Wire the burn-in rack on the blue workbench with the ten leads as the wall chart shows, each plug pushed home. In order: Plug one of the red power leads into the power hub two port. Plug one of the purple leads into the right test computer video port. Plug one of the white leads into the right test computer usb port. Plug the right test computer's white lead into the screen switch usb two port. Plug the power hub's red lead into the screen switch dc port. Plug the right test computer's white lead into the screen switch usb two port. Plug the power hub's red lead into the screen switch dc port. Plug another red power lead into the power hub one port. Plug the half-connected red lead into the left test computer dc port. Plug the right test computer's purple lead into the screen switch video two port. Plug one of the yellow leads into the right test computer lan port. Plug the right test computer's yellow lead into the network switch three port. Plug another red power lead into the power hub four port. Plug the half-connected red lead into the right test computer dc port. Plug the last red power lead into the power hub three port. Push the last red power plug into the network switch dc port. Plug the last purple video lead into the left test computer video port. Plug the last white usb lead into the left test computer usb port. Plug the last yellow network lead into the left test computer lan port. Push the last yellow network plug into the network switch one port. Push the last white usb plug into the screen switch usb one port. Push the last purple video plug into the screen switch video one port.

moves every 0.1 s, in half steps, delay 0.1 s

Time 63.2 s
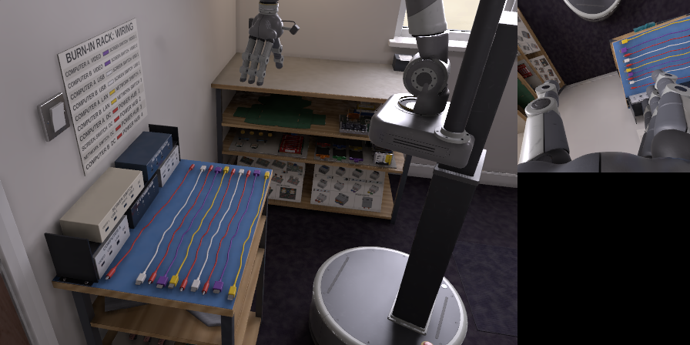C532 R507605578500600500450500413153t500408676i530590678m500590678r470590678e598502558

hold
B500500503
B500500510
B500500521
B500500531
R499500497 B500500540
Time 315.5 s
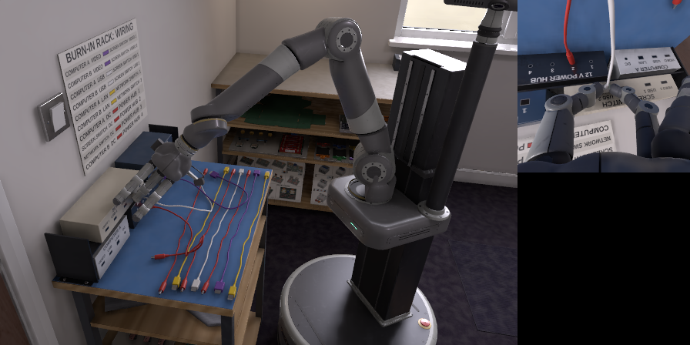C532 R424662480433573488494478403009t500487674i530626655m500519678r470626655e552566522

Rt500516492m500470486
Rt500501500m500499500
Rt500499500m500501500
Rt500498500m500502500
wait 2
R507492498
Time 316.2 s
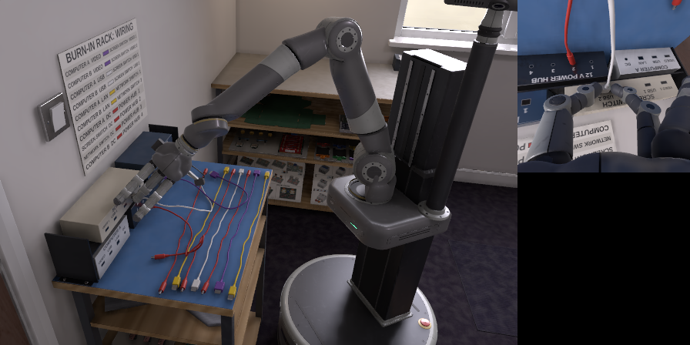C532 R425662480433573488493478403015t500485674i530626655m500523678r470626655e552566522

R518478497m500499499
R535464495
R552456490t500497500m500498500
R563456489504502493500t500495501i500499501r500499501
R570462487513502481500t500494501
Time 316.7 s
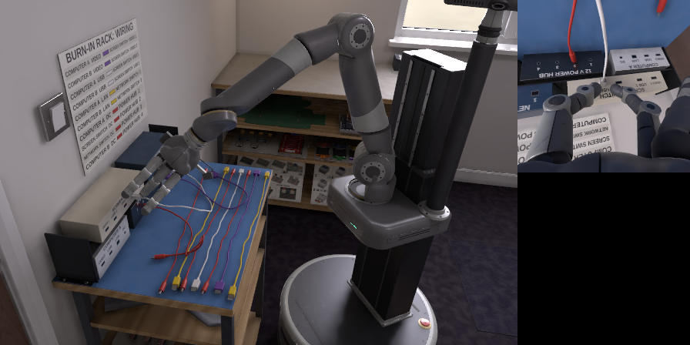C532 R434654478433573489493479403015t500483674i530626655m500521678r470626655e565561521

R563474487518504470500
R549488487520508465500t500497501i500499501
R533498490518508466500r500500501
R521500492513506475500
R514498496508504484500
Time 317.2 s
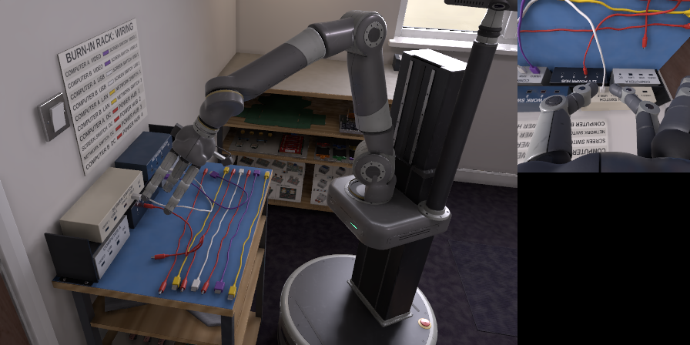C532 R448649476454589504485497401019t500478676i530625657m500520678r470626656e563562519

hold
hold
hold
hold
Rt500496502m500504502
Rt500479506m500520505
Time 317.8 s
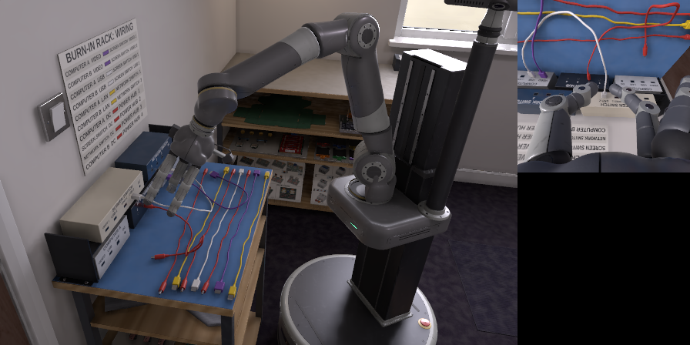C532 R449649476458591506484500401020t500478676i530625657m500520678r470625657e561562519

Rt500459507m500545505
Rt500443501m500559499
Rt500449495m500550494
Rm500529494
Rt500482494
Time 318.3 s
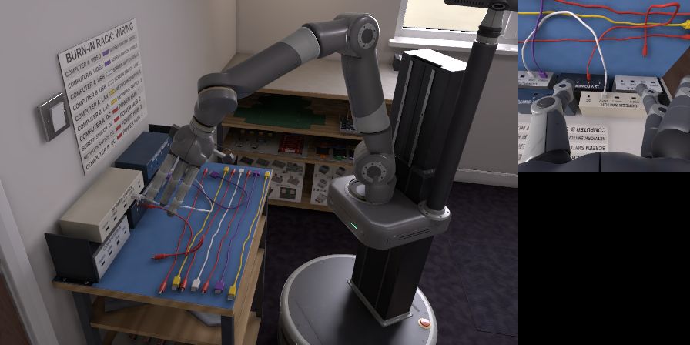C532 R449649476458591506484500401148t500416679i530625657m500587679r470625657e561562519

hold
hold
R497504495501500498500t500506499m500491500
R495508490499498496500t500511500m500488500
R494510487497496495500t500512500m500489500
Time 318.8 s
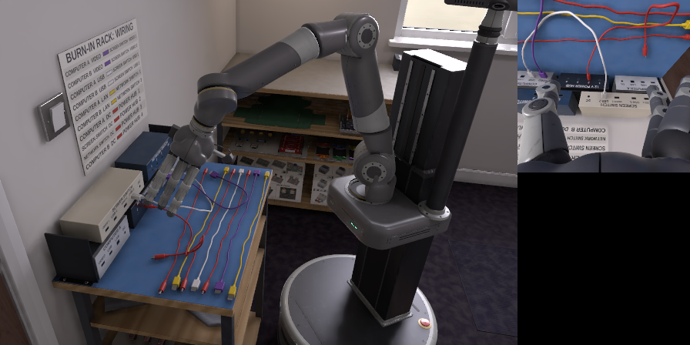C532 R449650475459591506484500401149t500413676i530625657m500585679r470625657e559563519

R494510487497494495500t500509499m500490499
R493512483498492493500t500507499m500489499
R490514480496492492500t500506500m500489500
R489516477497492491500t500506500m500488500
R489516475497492491500t500507500m500488500
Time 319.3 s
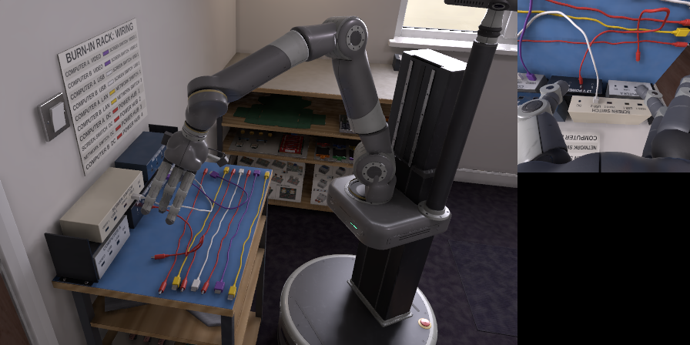C532 R447653470465594502491498400118t500426676i530625657m500567678r470625657e551566520

R490518473495492490500t500508500m500488500
R490518473496490488500t500508500m500488500
R488520473497490489500t500508500m500488499
R487522470497490489500t500509500m500488494
R489520471497490489500t500509500m500488488
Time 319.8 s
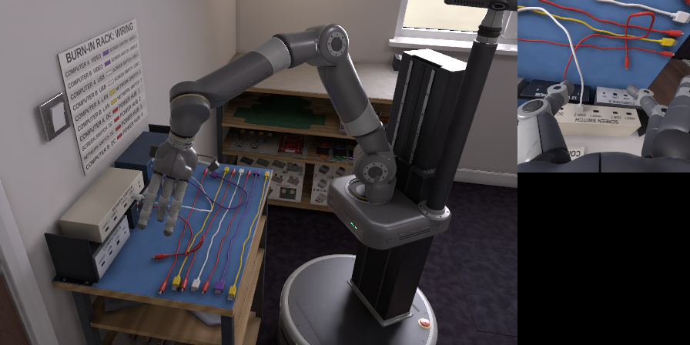C532 R444659462475597496499496400089t500436676i530625657m500548677r470625657e539572520

R488518473497490489500t500510500m500487484e451532501
R486520472496490488500t500510499m500489488e452534499
R486520472496490488500t500509498m500490494e454534491
R487520470497490489500t500511491m500491498
R489520471499488489500t500512486
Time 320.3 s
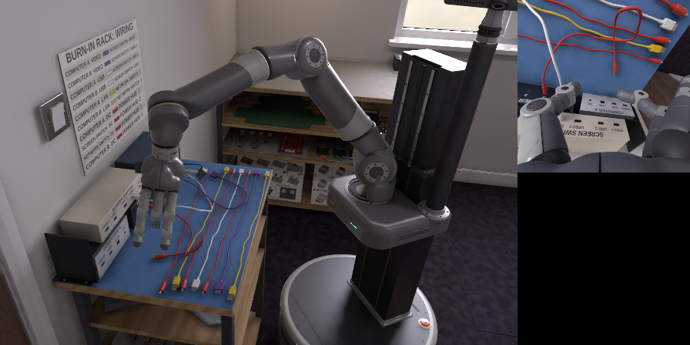C532 R441664454488599492508493401056t500450675i530625657m500529660r470625657e527581518

R489520471499488489500t500512485m500495500
R489520471497490489500t500511489m500495500
R487520475497492489500t500509495m500496500
R486522479499492491500t500507499
R486524485500494494500t500505500
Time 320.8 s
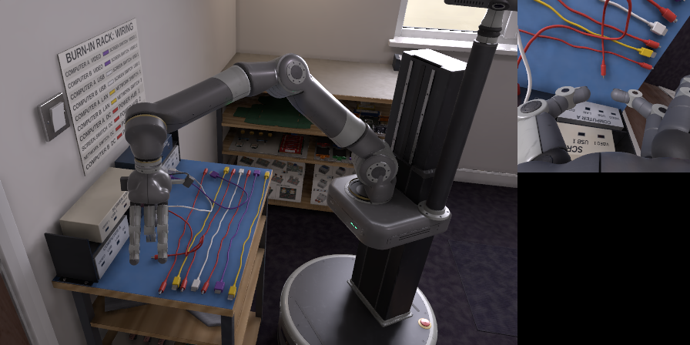C532 R438670447499599490517490402030t500468657i530625657m500521660r470625657e516592512

R487524494t500506500
R490522499t500506500
R491518501500500500500
R491516501t500499500m500499500
R491514501t500502499i500498502m500494498r500498502
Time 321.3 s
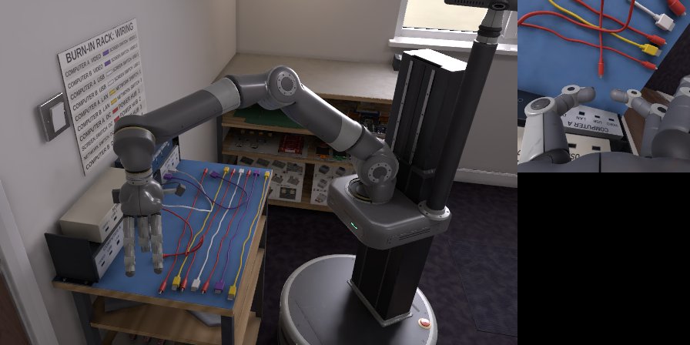C532 R435676445502599490519490402022t500475658i530625657m500520660r470625657e513597510

R496510501t500502500i500499500m500499500r500499500
R496508501t500503499i500499501m500496498r500499501
Rt500502500i500501499m500503501r500501499
Ri500504496r500504496
Ri500503497r500503497
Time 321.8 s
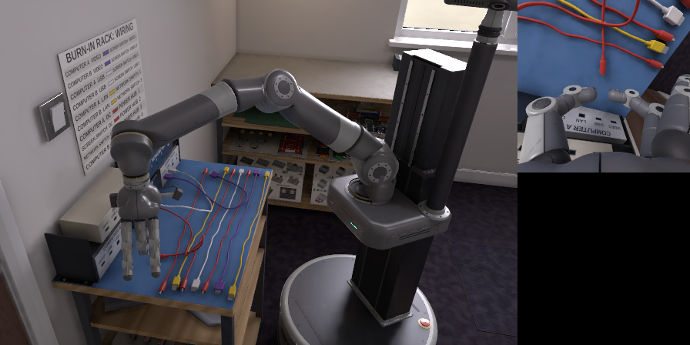C532 R434678445502599490519490402018t500477657i530623659m500518659r470623659e512598509

hold
Ri500503497r500503497
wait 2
R516512503
R532526506500498500500i500504496
R535534508
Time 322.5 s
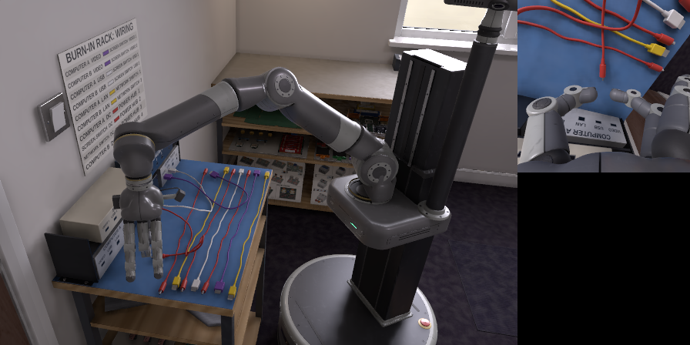C532 R438682446502599490520490403019t500478658i530622659m500520660r470622659e513596512

R532536504
R520534503
R508528501500498500500
R502518501
hold
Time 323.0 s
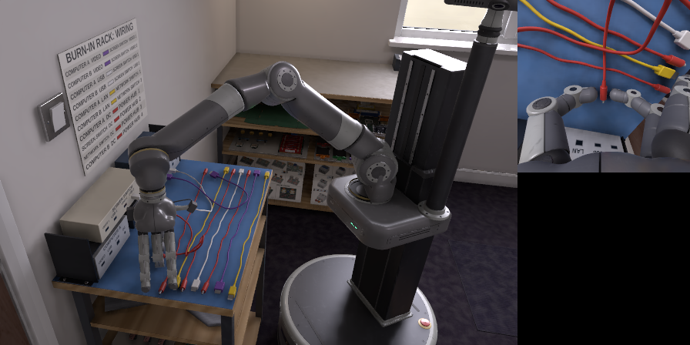C532 R442689447502600490521490403019t500478657i530622659m500520660r470622659e514594514

hold
Rt500504501i500503498m500495500r500503497
hold
Rm500495500
Rt500503501m500495500r500503497
Rt500503501m500495500
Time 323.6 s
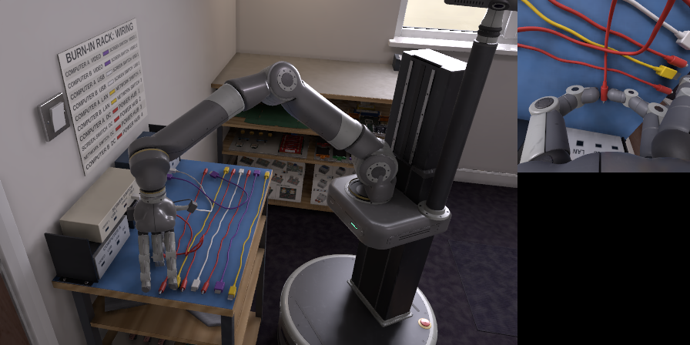C532 R442689447502600490521490403011t500481657i530624657m500515660r470621660e514594514

Rt500503500m500501500
Rt500504500m500502500
Rt500501499i500499501m500496498
Ri500496504m500493497r500501499
Rt500500499i500494505
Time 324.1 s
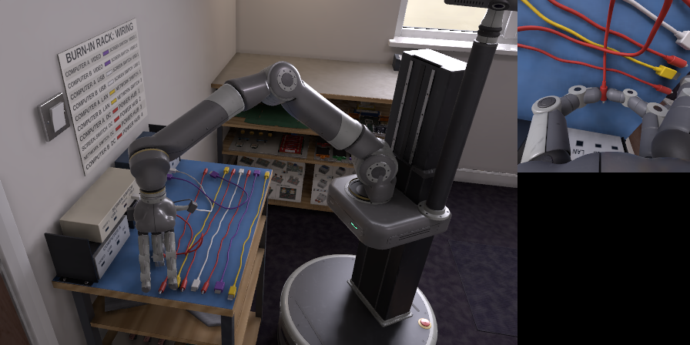C532 R442689447502600490521490403006t500484657i530624657m500513660r470621661e514594514

Rt500501499i500494505m500495498r500499500
Ri500497502m500496499
Ri500497502r500501499
Rt500502500i500497502
hold
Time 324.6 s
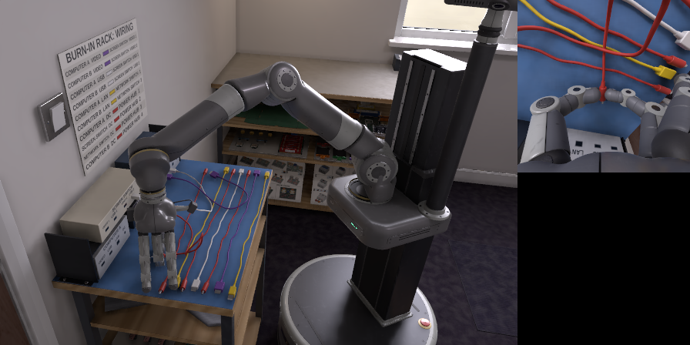C532 R442689447502599490521490403006t500483657i530617663m500512660r470615665e514595514

hold
hold
R500478500
R500452500
R500432500t500503499i500498501m500496498
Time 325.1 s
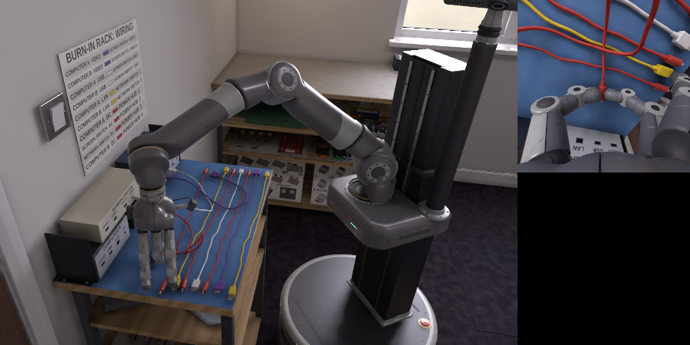C532 R442684447502599490521490403005t500483657i530616664m500511660r470615665e516593514

R500424500t500504498i500498502m500495498r500503497e513484500
R500420500t500505498i500497502m500494497r500502498
R499422497500496500500i500497503m500493497r500502498
R498440480499478502500t500506497i500496503m500492496r500503498
R498462468499460504500i500496503m500491496r500503498
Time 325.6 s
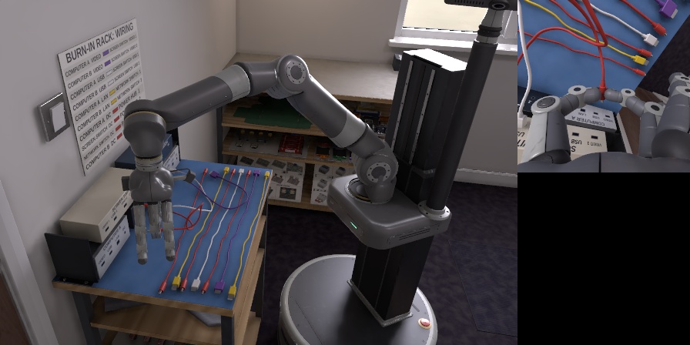C532 R441663445502599490528490405004t500484658i530612667m500511660r470612667e519589512

R496480461499452504500t500507496i500498501m500490495
R496490461498448506500i500498501r500500499
R496498461496448505500t500508496i500497502m500489494r500499501
R496500461496450505500i500495503m500488493r500498501
R496504461497454503500t500509495m500487493r500495503
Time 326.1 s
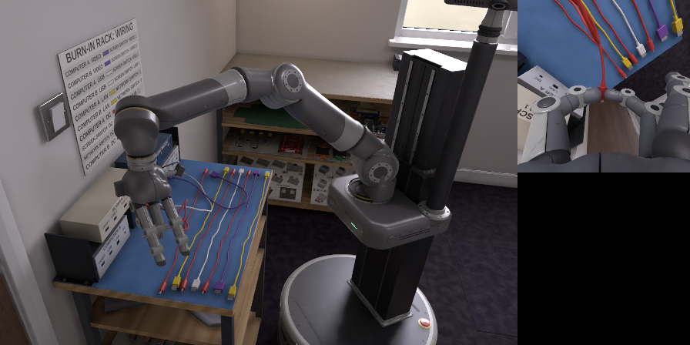C532 R440661434503599488570490429004t500484658i530607670m500511660r470615666e515595505

R496506461497454503500i500496502m500486492r500497502
R495508465495454503500i500496502
R496510467495456503500t500510494i500495502m500485491r500504497
R497514465495458503500i500495502m500484491
R497520465495460503500t500511493i500496502m500483490r500502498
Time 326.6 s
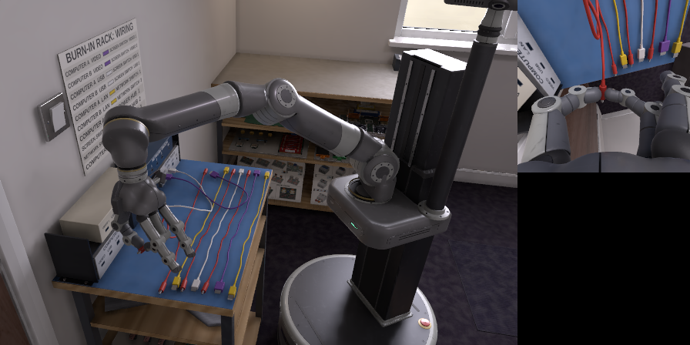C532 R440663424506599486593489466004t500484658i530600673m500511660r470606671e511603497

R496538469495468503500i500497502r500503498
R496556473497478501500
R497566478i500497502r500504498
R496570482499498502500e482530503
R497566484
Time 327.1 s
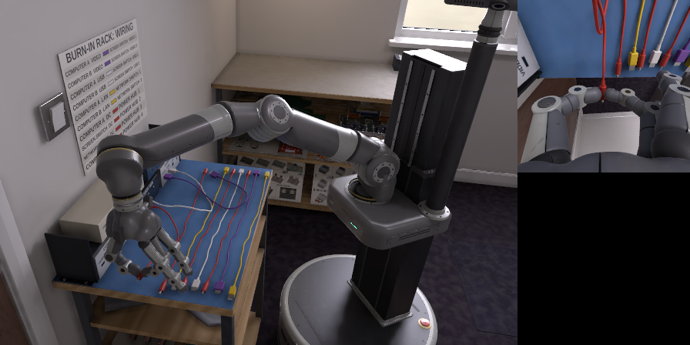C532 R439678417508599485598490484004t500484658i530596676m500511660r470607671e507612493

R495562484i500498500r500499500
R496542475
R496524473r500497502
R497512482r500495503
hold
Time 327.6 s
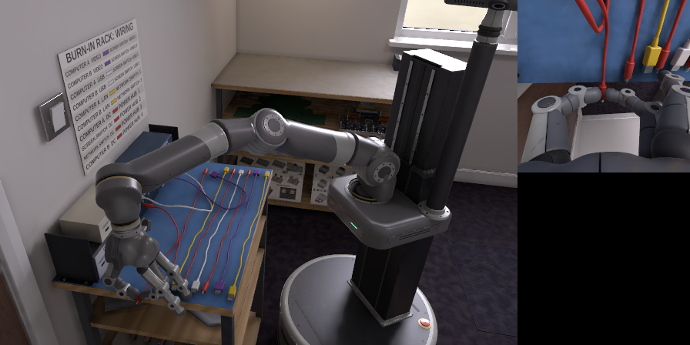C532 R438688412509598485598489484004t500484658i530599674m500511660r470604672e506619488

R499508496499500502500r500498501
R499506496r500499500
hold
Rr500498501
Rr500496502
hold
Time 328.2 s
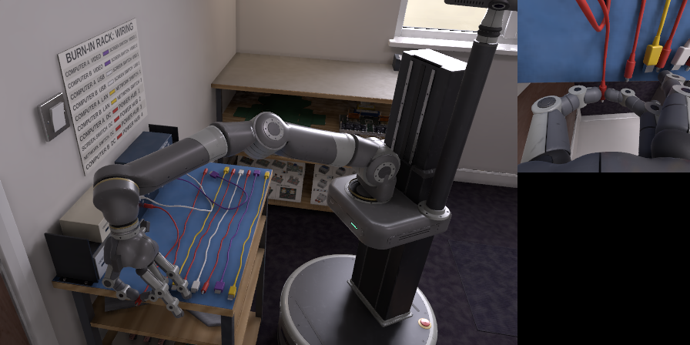C532 R438688412510598485598488485004t500484658i530599674m500511660r470600674e505620487

Rt500509495i500497502m500487493r500498501
Rt500503499i500499501m500495498r500501499
Rt500499500i500499500m500501500r500503499
Rt500498500i500499500m500502500
Rt500496500i500499500m500504500
Rt500495500m500505500
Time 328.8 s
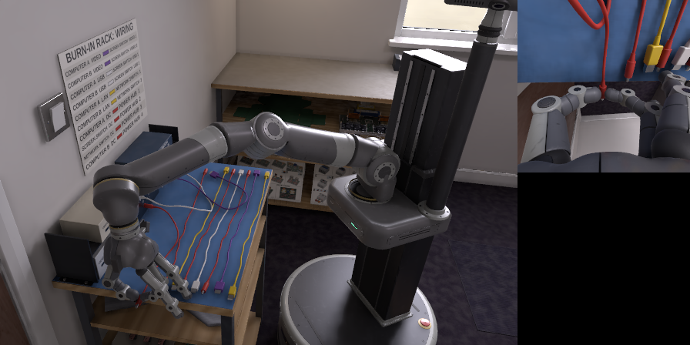C532 R438688412510598485598488485006t500483658i530600673m500512661r470601674e505620487

Rt500495500i500510495m500507500r500511493
Rt500497500i500517491r500512492
Ri500517489r500512492
Ri500516487r500512491
R500494500i500509492r500512491
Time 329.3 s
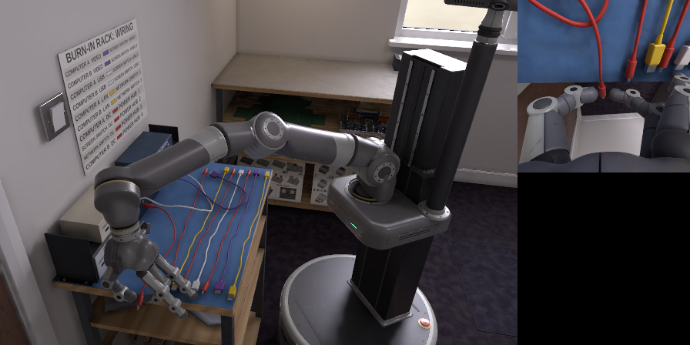C532 R438689411509598485598489484018t500478658i530617663m500519661r470613666e506619488

R500482500i500505496r500509492
R500466500501500503500
R498452499506500506500
R499448497510500509500r500502499
R499454497511500512500t500501500
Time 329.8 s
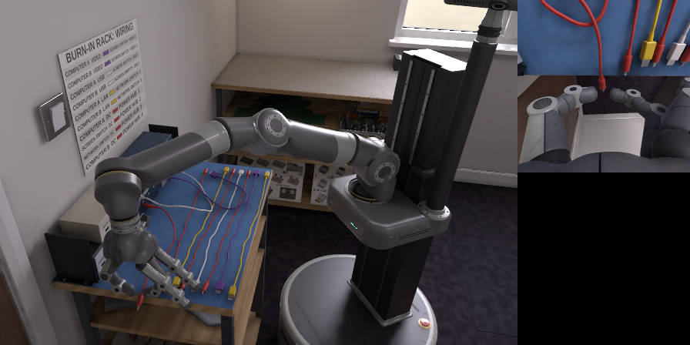C532 R437681411505599487598493484019t500478658i530624657m500520661r470624657e508615485

R499468497509500511500i500501500
R499482497506500506500
hold
hold
hold
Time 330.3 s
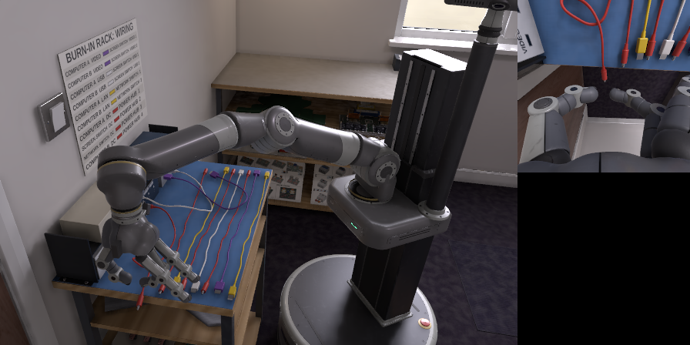C532 R437674411499600493599500484018t500478658i530624658m500520661r470625657e511613482

Rt500499500
Rt500492508m500508507
Rt500473518m500530518
Rt500448520m500548519
Rt500441511m500554510
Rm500537501
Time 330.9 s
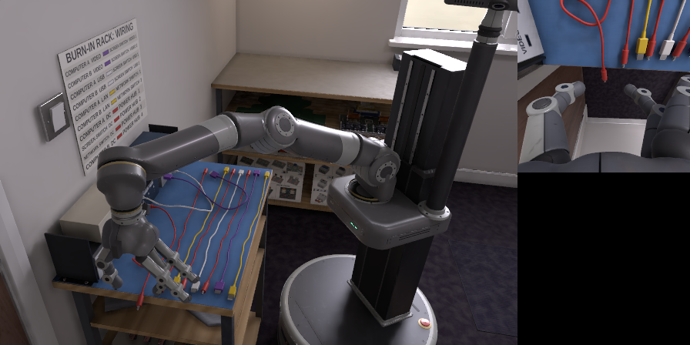C532 R437675411499600493599500484127t500425680i530624658m500574681r470625657e511613482

Rt500474496m500524497
Rt500489496m500511497
hold
Rt500502499m500497499
R499502502497500501500t500510499m500489500
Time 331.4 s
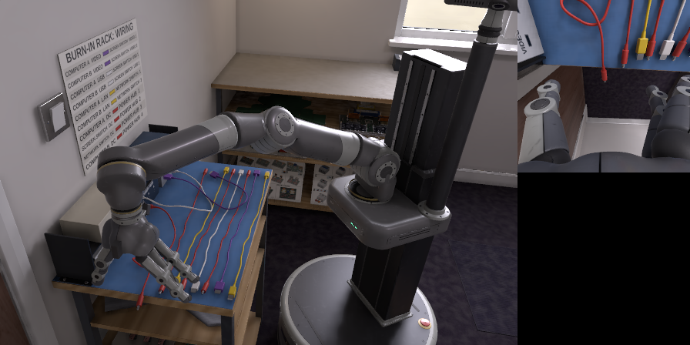C532 R437675411499600493599500484153t500411676i530624658m500587678r470625657e511613482

R501502503496498501500t500511500m500488500
R501500504494498500500t500510499m500489499
R499502502492498499500t500508499m500489499
R499504504490498499500t500507500m500489500
R499504504490498499500t500506500m500487500
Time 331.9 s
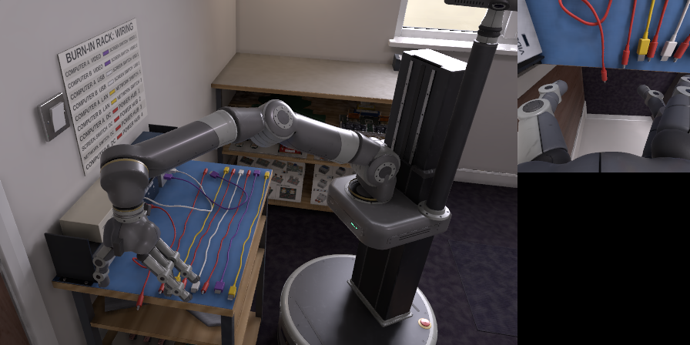C532 R437676411499599487599499486122t500424676i530624658m500569678r470625657e510610488

R498504506487496500500t500507500m500487500
R501504504485496499500t500508499m500488500
R499504508486498497500t500508499m500488500
R500504506486496497500t500508499m500488500
R500506506484496499500t500509500m500488500
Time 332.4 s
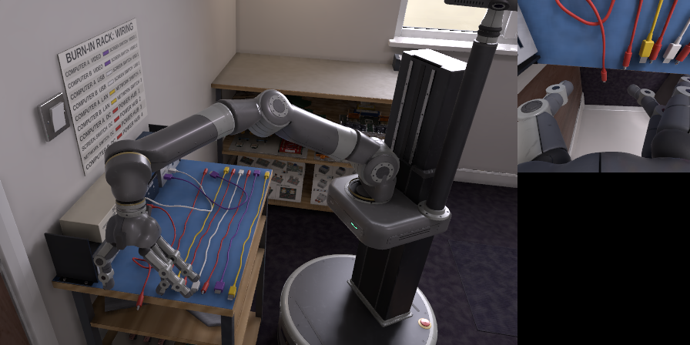C532 R437677413501597475599496489092t500435676i530624658m500550678r470625657e507608499

R500506506484496499500t500510500m500488500
R498506506484496499500t500510500m500488500
R499508504484496499500t500510500m500488500e487510546
R500506506484498499500t500510500m500488500
R500506506484498497500t500512500m500488500
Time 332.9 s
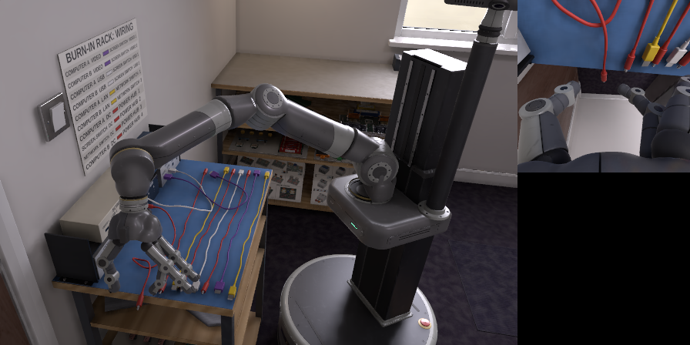C532 R437679414503592461600494493061t500448676i530624658m500532678r470625657e505609511

R500506506486496497500t500512500m500489500
R498506506486496497500t500512500m500495500
R499504504488498498500t500512500m500496500
R499506504490498499500t500512500
R501504503490498499500t500512500
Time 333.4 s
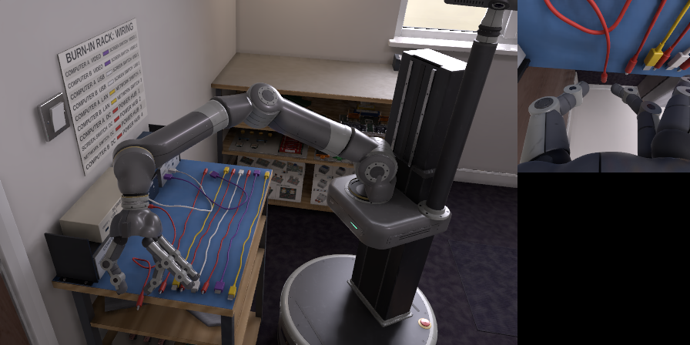C532 R437680415505587450600492496034t500465676i530624658m500522678r470625657e503612518

R499502504490500499500t500505500
R501502504492500497500t500507498i500499501m500486495r500498502
R501504503494498498500t500503500i500501499m500501500r500499500
R499502502496498501500t500504500m500503501
R499502502496500501500t500501501m500505502r500501499
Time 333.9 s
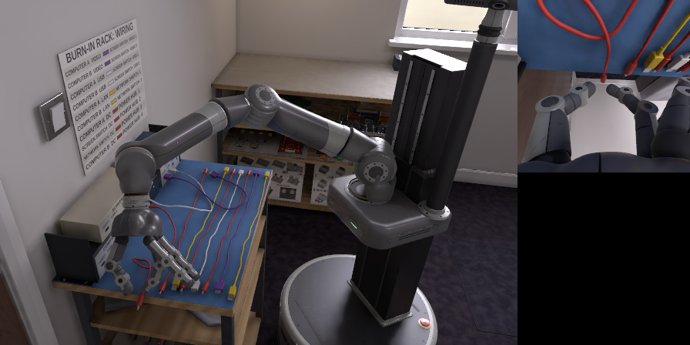C532 R437681415507583445600491498022t500474675i530623658m500519677r470621660e502614523

Rt500508497i500499501m500487495r500501499
Rt500502500i500502498m500501500r500505496
Rr500505496
hold
Rt500499501r500502498
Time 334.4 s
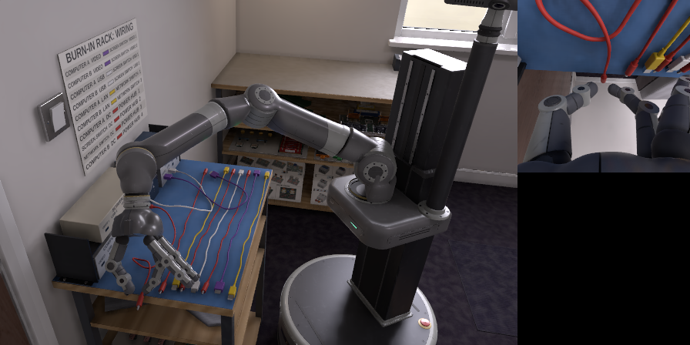C532 R437681415507582444600491498020t500477675i530623659m500520677r470624658e502615524

Ri500503497r500501499
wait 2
R501512498503502499500
R503526497504506499500
R504530495506508500500
R503524497506506500500
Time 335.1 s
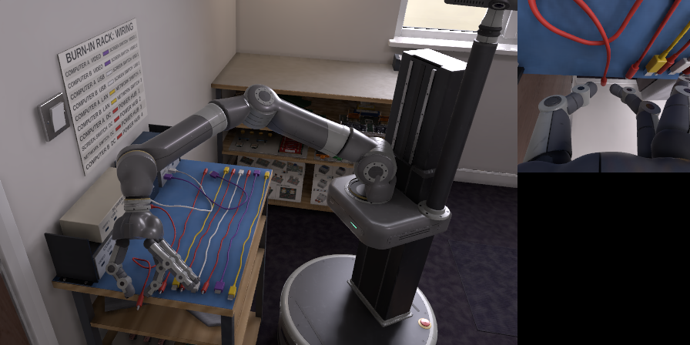C532 R437685415505584446599490495022t500476676i530622659m500521678r470625657e502615523

R503514499504504501500i500502498
Ri500502498
Ri500499501
hold
hold
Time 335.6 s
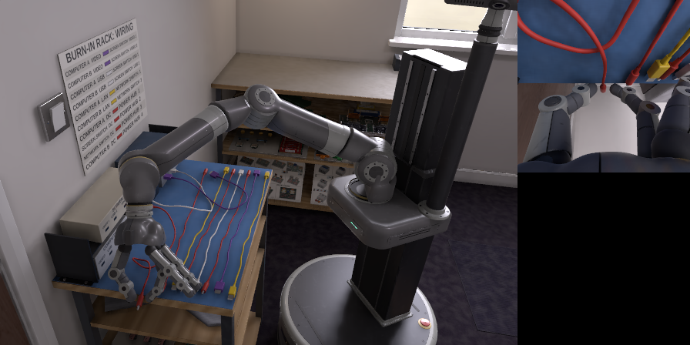C532 R437686415505585447599490492022t500476676i530624657m500521678r470625657e502614522

Ri500499500
hold
R500508500i500498501m500501501
R499510496i500498501
R500510494i500498501
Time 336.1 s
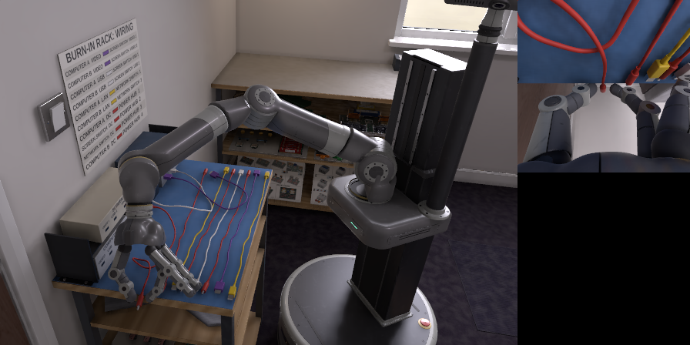C532 R438686415505585447599489493022t500476676i530623658m500521678r470625657e502615521

R499510496i500498501
hold
Ri500498500
Rt500501500i500498500
Rt500505500i500503497m500494500
